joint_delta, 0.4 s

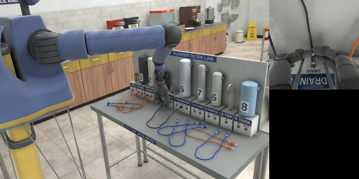R joints 92 27 -120 91 -57 -5 64, 822 -142 41, 11 2 -99, -1 100 2, 2, tips 0 -16 159, 15 5 161, -15 13 161. Torso joints 858. Camera -225 -1323 788, 52 77 -36, 81 -59 -8

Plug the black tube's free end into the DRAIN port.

R500499495501507493507498t500504497i500496498m500496499 T502
